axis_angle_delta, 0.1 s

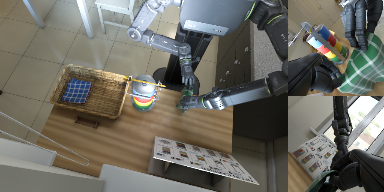R 316 10 164, 64 19 -74, 71 21 67, 0, tips 13 35 103, 20 47 104, 6 47 104, -8 36 47, -18 35 43. L 410 11 147, 0 -3 -100, 10 99 -3, 0, tips 13 -36 103, 19 -48 105, 5 -48 105, -9 -36 47, -18 -35 43. Base. Camera 839 -158 1069, -42 -6 -91, -22 97 4

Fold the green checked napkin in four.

right position: 0.5 -2.5 -0.2; rotation: -0.68 -0.33 -0.65 0.3; gripper: 0.0; thumb: 0.0 0.3 -0.1; index: 0.0 -0.3 -0.1; middle: 0.0 -0.2 -0.1; ring: 0.0 0.0 0.0; little: 0.0 0.0 0.0
left position: 0.4 -2.6 -0.3; rotation: -0.71 -0.67 0.18 0.3; thumb: 0.1 -0.5 -0.1; index: -0.1 0.4 -0.1; middle: 0.0 0.4 -0.2; ring: 0.0 0.0 0.0; little: 0.1 0.1 0.1
